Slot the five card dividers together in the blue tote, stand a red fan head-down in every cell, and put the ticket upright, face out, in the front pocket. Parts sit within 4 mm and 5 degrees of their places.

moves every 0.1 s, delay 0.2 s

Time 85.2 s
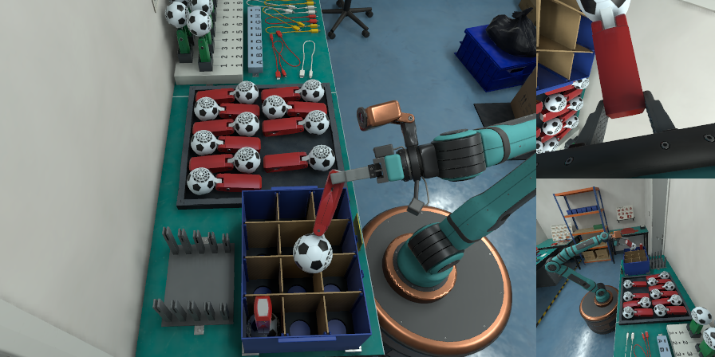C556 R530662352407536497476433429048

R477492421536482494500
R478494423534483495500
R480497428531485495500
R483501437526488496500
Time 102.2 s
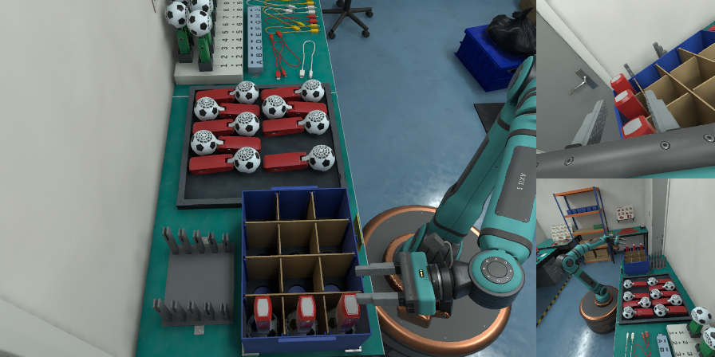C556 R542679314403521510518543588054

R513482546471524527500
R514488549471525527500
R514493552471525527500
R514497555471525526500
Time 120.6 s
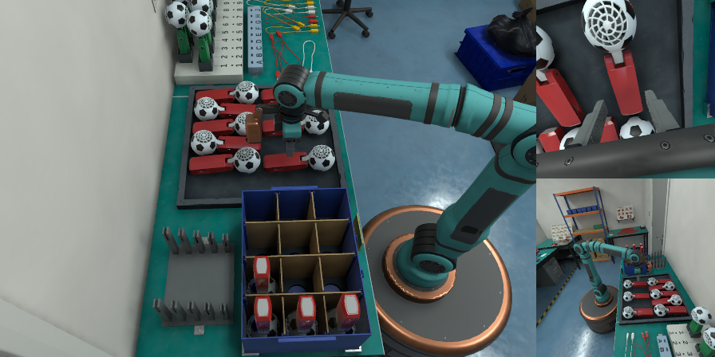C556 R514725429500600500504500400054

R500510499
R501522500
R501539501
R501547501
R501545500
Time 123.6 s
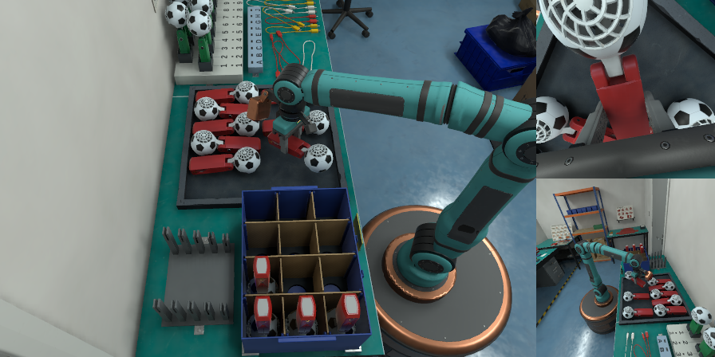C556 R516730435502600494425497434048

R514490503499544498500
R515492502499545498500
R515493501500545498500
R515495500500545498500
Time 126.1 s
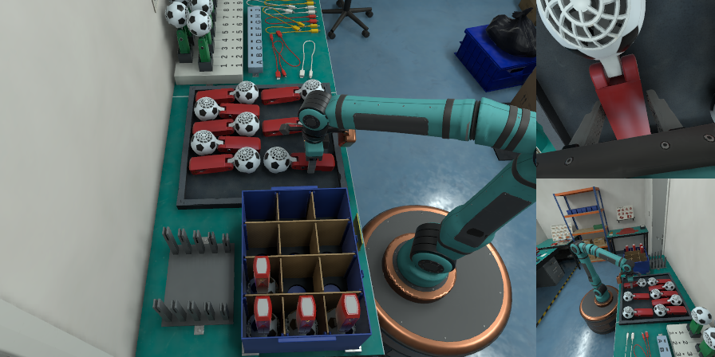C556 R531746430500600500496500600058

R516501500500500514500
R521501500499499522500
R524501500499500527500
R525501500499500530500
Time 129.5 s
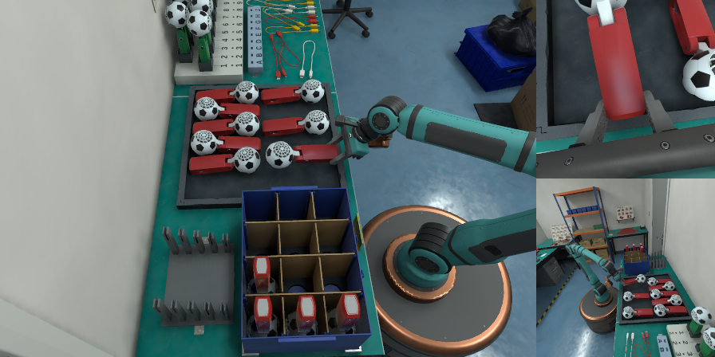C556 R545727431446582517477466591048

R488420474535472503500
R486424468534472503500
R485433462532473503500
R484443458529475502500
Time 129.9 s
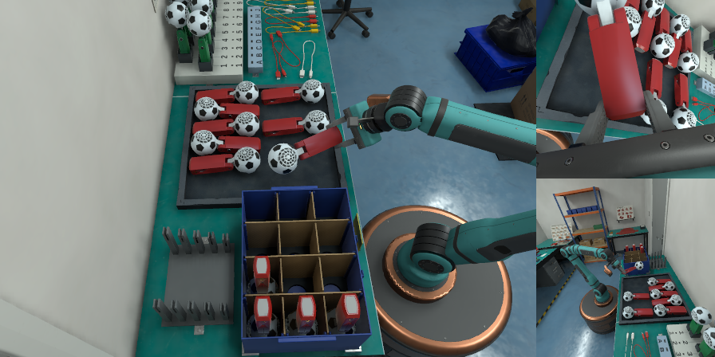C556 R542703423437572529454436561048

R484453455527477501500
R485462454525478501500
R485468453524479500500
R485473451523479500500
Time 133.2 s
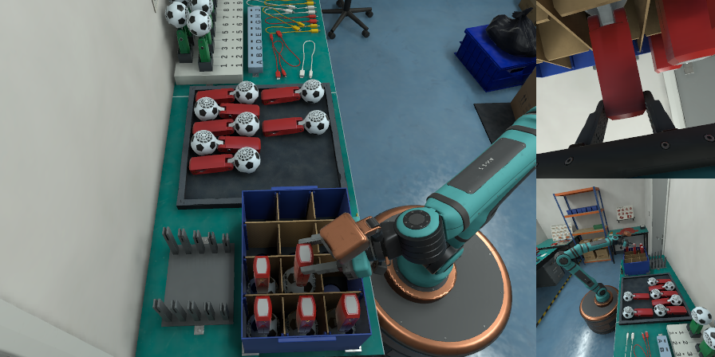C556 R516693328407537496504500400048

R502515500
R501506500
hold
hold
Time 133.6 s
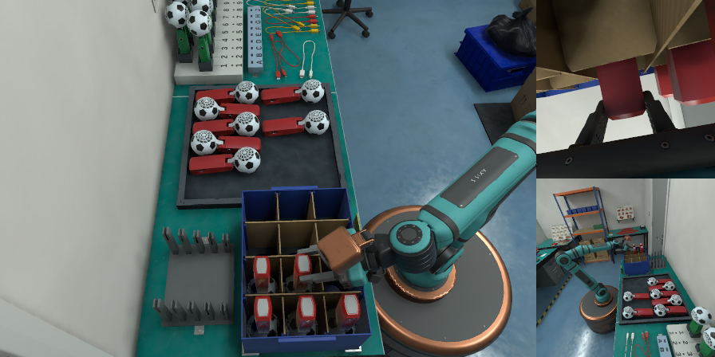C556 R516701328407537496505500400048

R501499500500500500500
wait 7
R501499500500500500514
hold
hold
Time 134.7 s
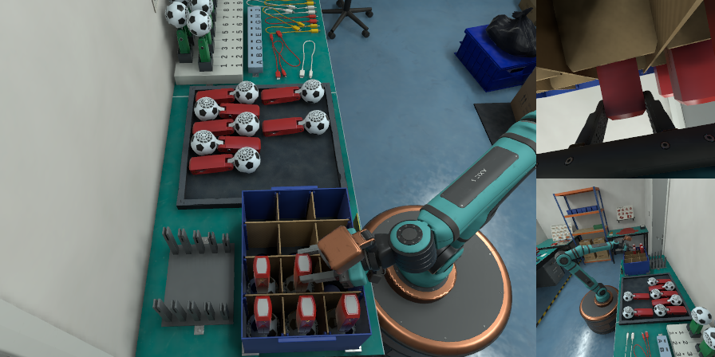C556 R516701328407537496505500400056

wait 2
R499488501495498501500
R495472503487495502500
R492462514482493502500
R490463529483495501500
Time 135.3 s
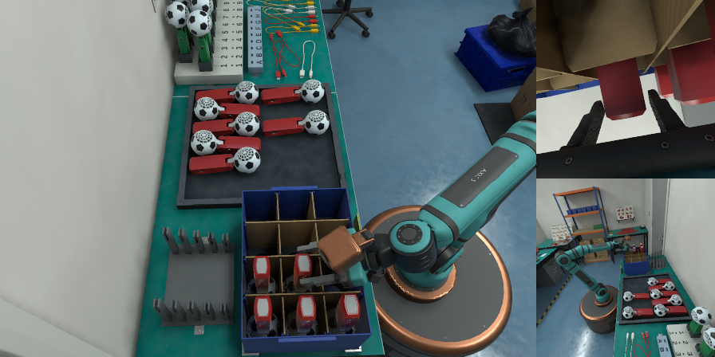C556 R516699328407537494506497400062

R490473545488498500492
R490489559494502498500
R491505569498505497500
R492518576502506495500
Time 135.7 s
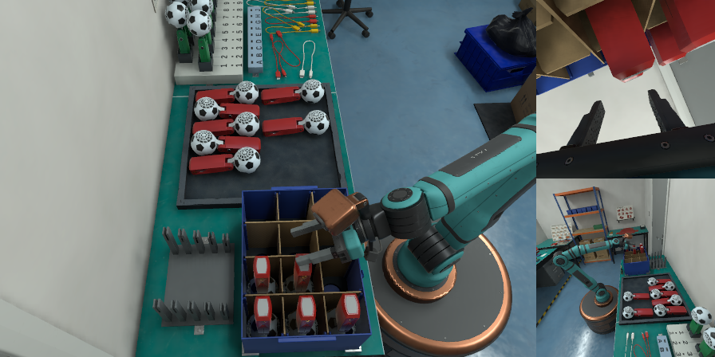C556 R511688341408534482511478403054

R492525578504507493500
R493529577506505491500
R493530574507504490500
R494531572507502489500
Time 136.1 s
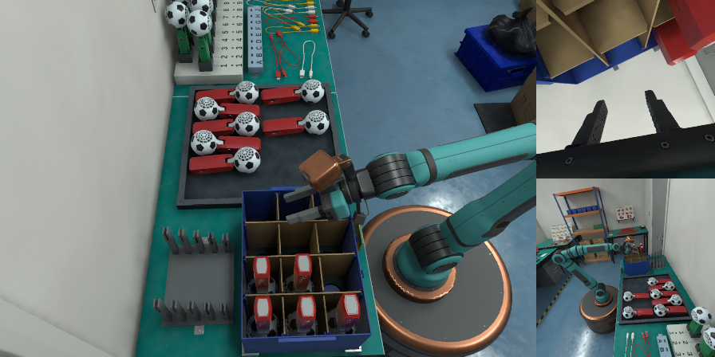C556 R508695368409541489502480402054

R494531571507501488500
R494532571506500487500
R494534574506499486500
R494536577506498486500
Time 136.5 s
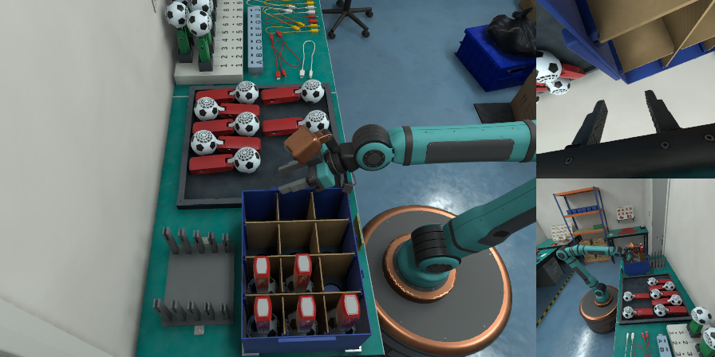C556 R505705393416553494499488401054

R494538579507497485500
R494538578506497485500
R494538578506497486500
R495535575505497488500
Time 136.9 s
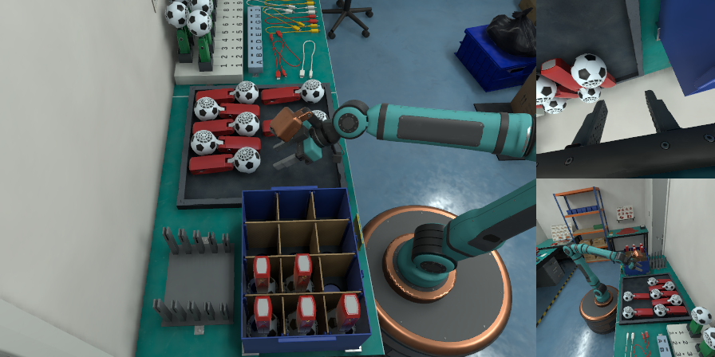C556 R502718420426567496502495400054

R496532566504498490500
R497524551503498492500
R499515529
hold
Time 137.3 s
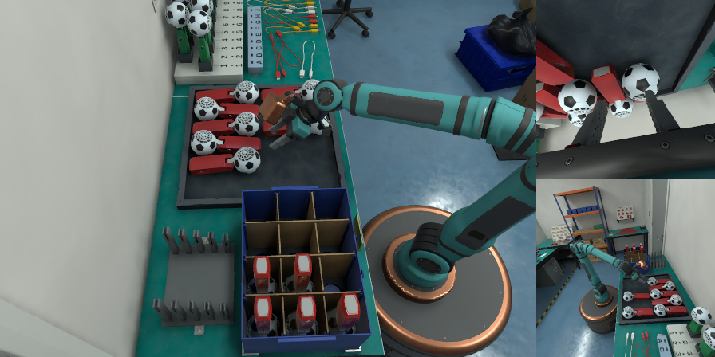C556 R500728442434575497504499400054

hold
hold
hold
hold
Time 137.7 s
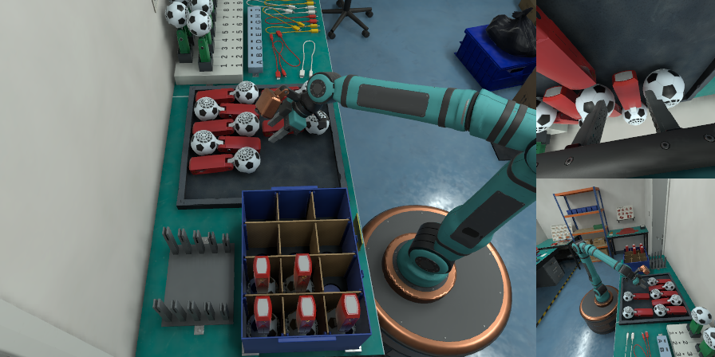C556 R500731447436577497505500400054

hold
hold
R501499498
hold
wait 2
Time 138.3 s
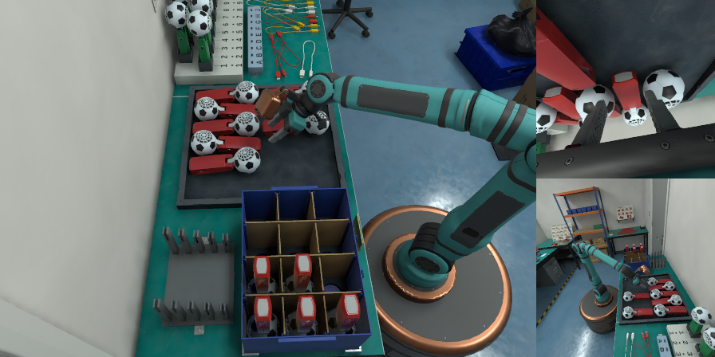C556 R500731447436577497505500400054

R494507500
R486518500
R476532500
R472538500
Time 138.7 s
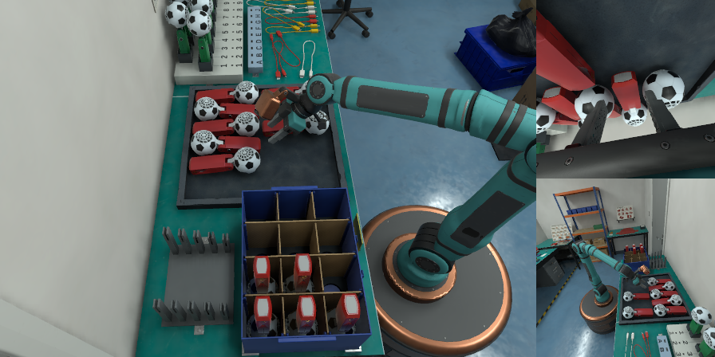C556 R498733447436577497505500400054

R474536500
R480527499
R489515499
R496506499
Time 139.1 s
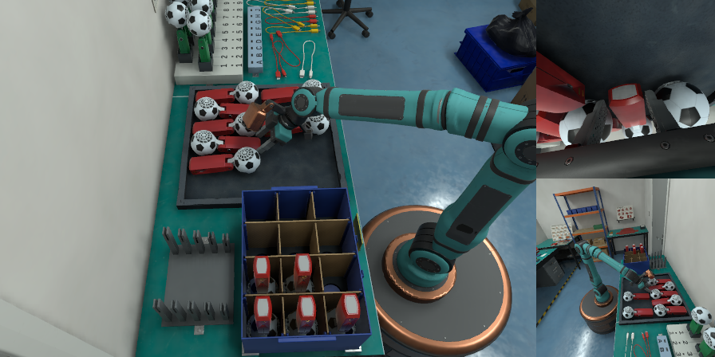C556 R488746447436577497505500400054

hold
hold
hold
R501498499500500500460
R501499499500500500460
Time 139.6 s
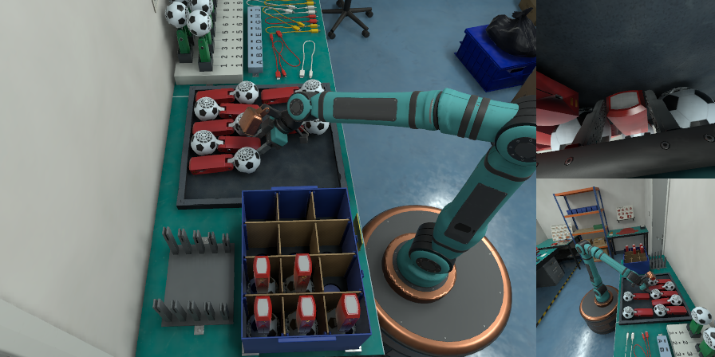C556 R487748447436577497505500400054

R501499499500500500490
R501499499500500500490
R501498499500500500490
hold
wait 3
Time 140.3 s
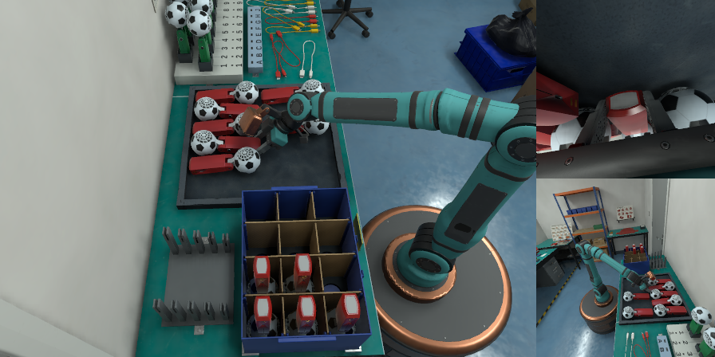C556 R487748447436577497505500400048

R510481501505500508500
R520461502512500516500
R530438502522497521500
R534427500529493519500
R534425492535488513500
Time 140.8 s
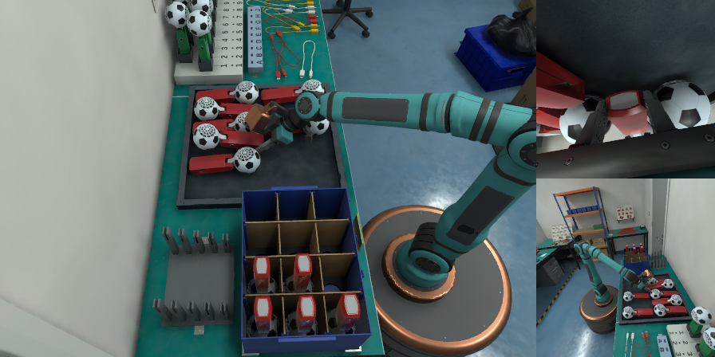C556 R494734448424564507505517402048

R536428482538484509500
R536432469539482504500
R537436460539480502500
R536441452538480499500
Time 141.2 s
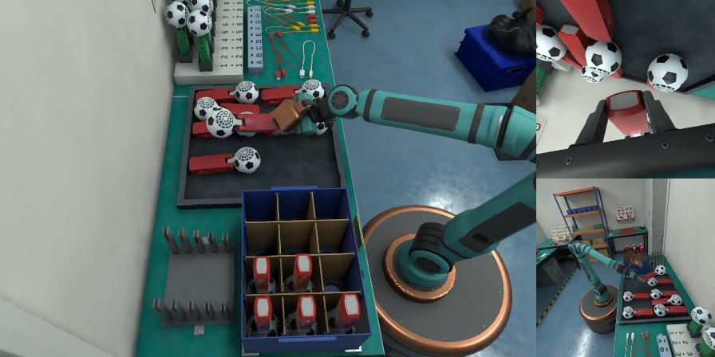C556 R507710441415550517520560423048

R535446447537479497500
R534450443537479496500
R532453440536478495500
R531458439535479495500
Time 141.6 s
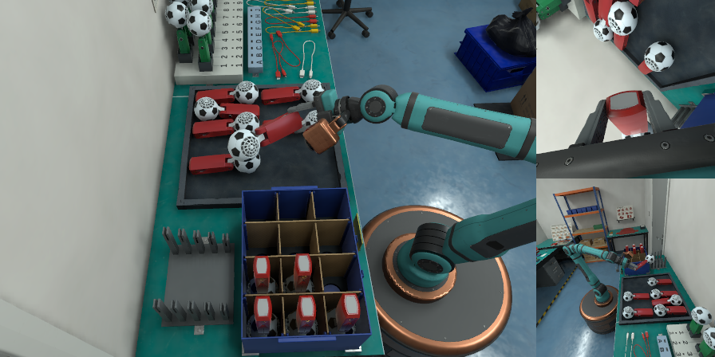C556 R519691422412545518537586466048

R528462438533479494500
R525467441531480494500
R521471444527481494500
R518476447525482495500
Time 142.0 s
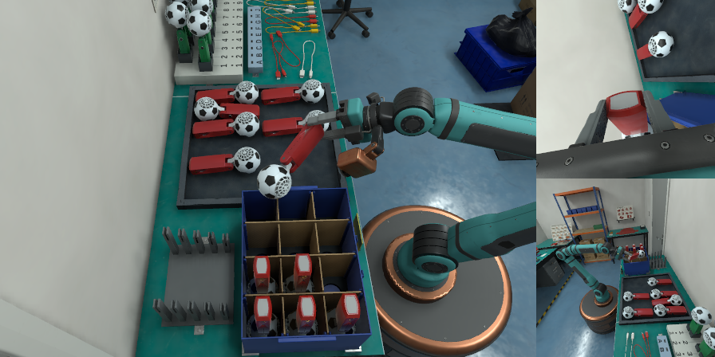C556 R528679404412544515546588509048

R515478448523482495500
R514480449523482495500
R512481449522482495500
R509483448521482496500
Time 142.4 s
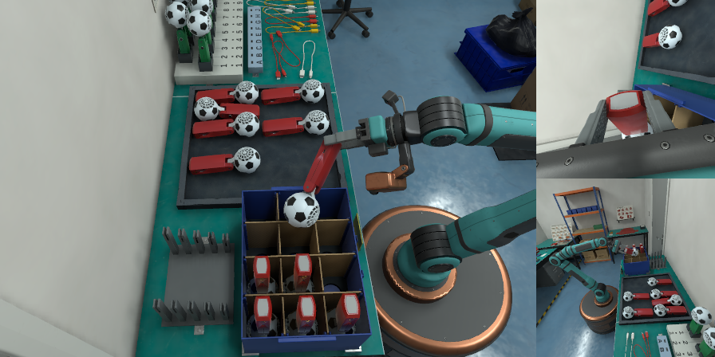C556 R535671386412546510545577545048

R507483447521481496500
R505484446521481496500
R503486446522482496500
R501488445522483497500
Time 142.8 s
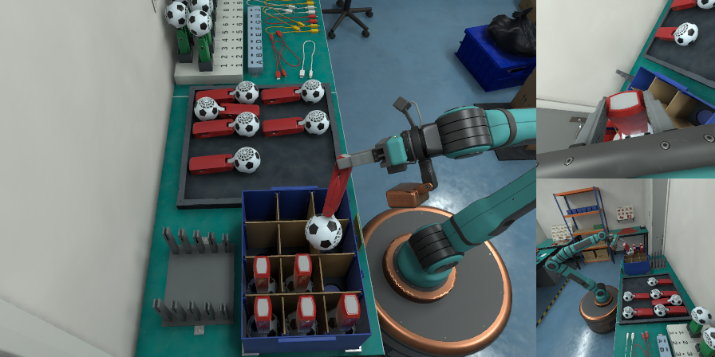C556 R538664368412548503535558573048

R500490445522483497500
R499490440525481497500
R498491436529479497500
R497494437529479498500
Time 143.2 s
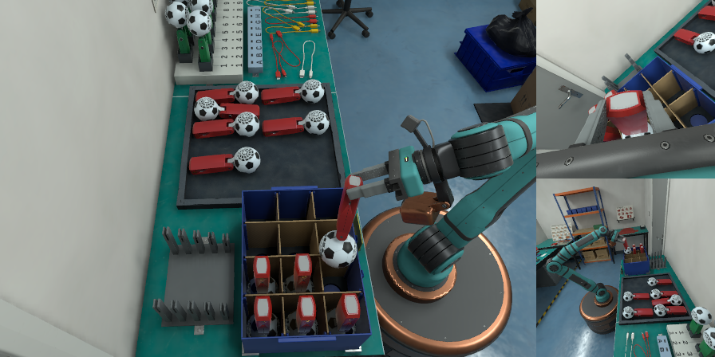C556 R539660349414551499519533592048

R497499444526482499500
R498501462517488499500
R499502480
hold
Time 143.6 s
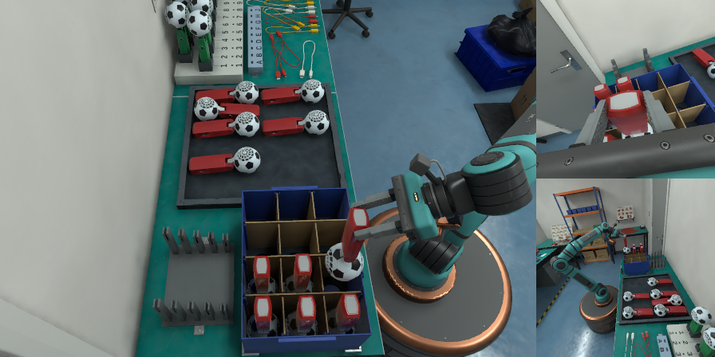C556 R538659329415553497497500600048

R501499499500499500500
R501499500
hold
hold
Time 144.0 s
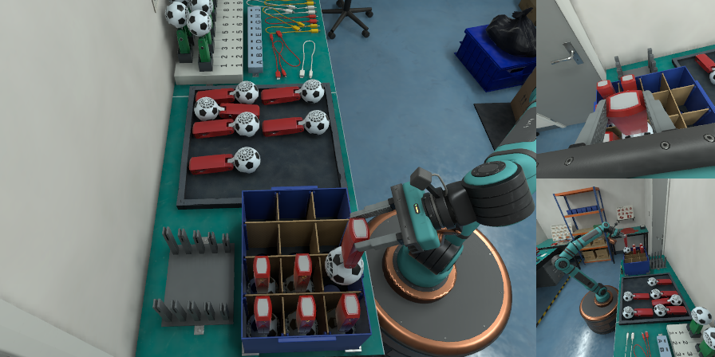C556 R538659328415553497496499600048

hold
R501509500
R501521500
R502538500
R502549500
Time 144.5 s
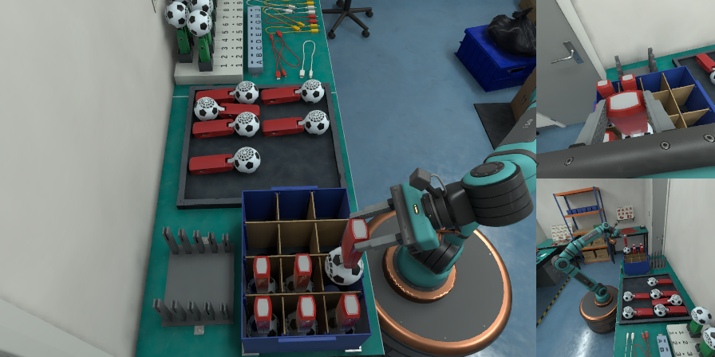C556 R538662328415553497496500600048

R502559500
R501562500
R501561500
R502556499
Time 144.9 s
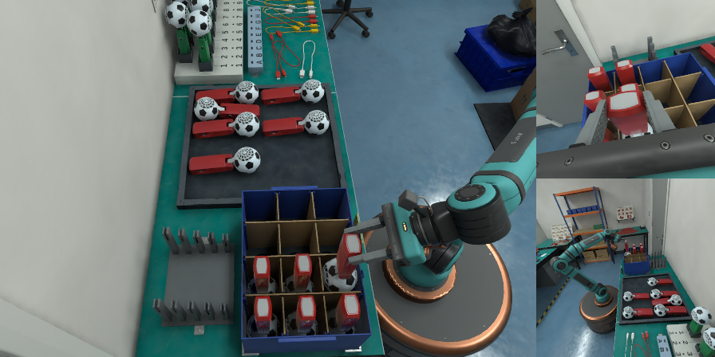C556 R538684328415553497496500600048

R502544499
R502531500
R501516500
hold
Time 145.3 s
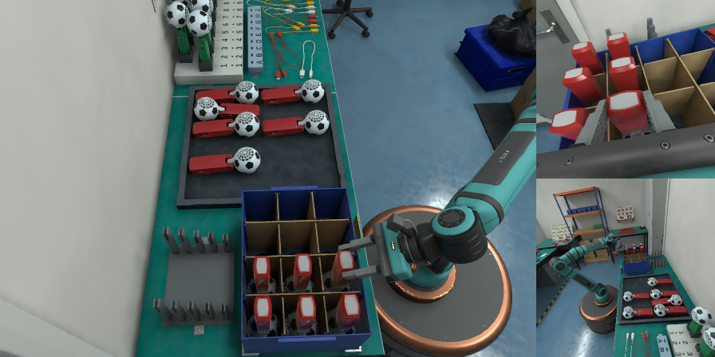C556 R538700328415553497496500600048

hold
hold
R501499500500500500500
hold
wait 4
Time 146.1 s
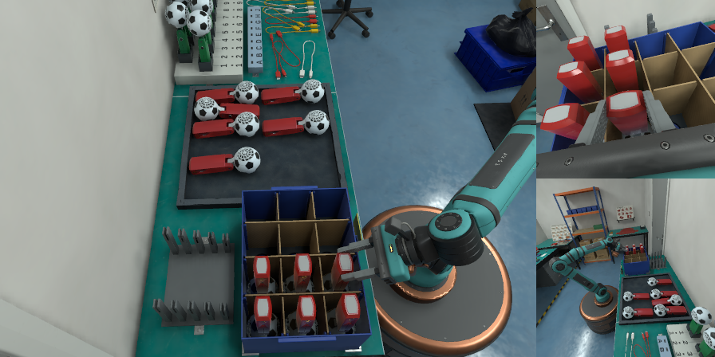C556 R538700329415553496496500600048

hold
hold
R501499500500500500514
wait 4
R500489500497506500500
R498472501492514500500
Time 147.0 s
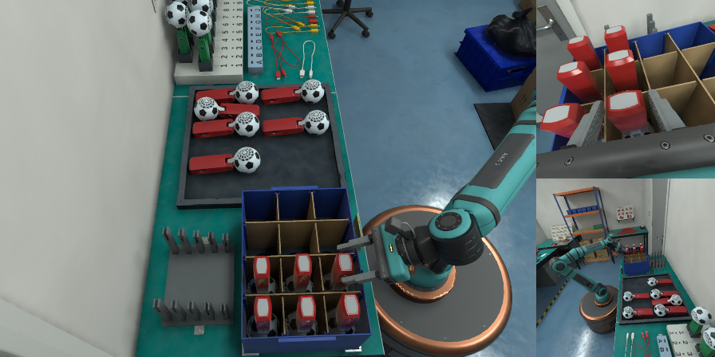C556 R539700329415553496496500600062

R491457508486524500500
R483453518482532499492
R473458532479537499500
R465467543479540499500
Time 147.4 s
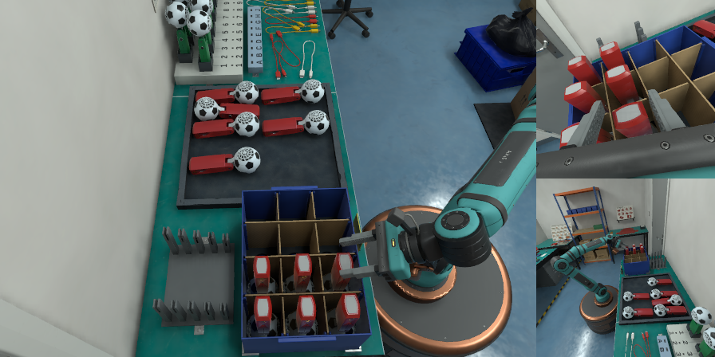C556 R535687332417555512525517595054

R459477554478540500500
R455488560478540499500
R453498564478540499500
R452507565479540499500
